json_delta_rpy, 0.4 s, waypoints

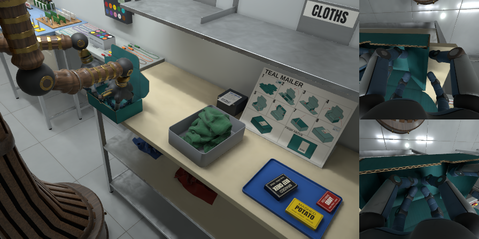R 483 -70 886, 4 37 -93, 69 66 30, 19, tips 0 -19 178, 20 0 179, 0 20 179, -20 0 179. L 477 57 915, 17 -17 -97, -68 69 -24, 76, tips 0 47 179, 51 -2 180, 0 -48 179, -48 0 179. Base. Camera -185 -1101 1733, 59 53 -61, 69 -72 4

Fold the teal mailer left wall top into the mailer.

{"right": {"position": {"x": -1.1, "y": -0.6, "z": -6.6}, "rotation": {"roll": 0.1, "pitch": -0.1, "yaw": 0.0}, "grip": 0.16, "thumb": {"thumb_x": 0.0, "thumb_y": -13.7, "thumb_z": 5.8}, "index": {"index_x": -0.1, "index_y": 0.1, "index_z": 0.0}, "middle": {"middle_x": 0.1, "middle_y": -0.4, "middle_z": -0.2}, "ring": {"ring_x": 0.1, "ring_y": 0.0, "ring_z": 0.0}}, "left": {"position": {"x": 2.8, "y": -1.3, "z": -8.5}, "rotation": {"roll": 5.8, "pitch": -0.3, "yaw": 1.2}, "thumb": {"thumb_x": 0.0, "thumb_y": 1.1, "thumb_z": -1.0}, "index": {"index_x": -2.3, "index_y": 3.8, "index_z": -0.2}, "middle": {"middle_x": -0.8, "middle_y": -0.2, "middle_z": 0.0}, "ring": {"ring_x": -0.1, "ring_y": -0.1, "ring_z": -0.1}}}
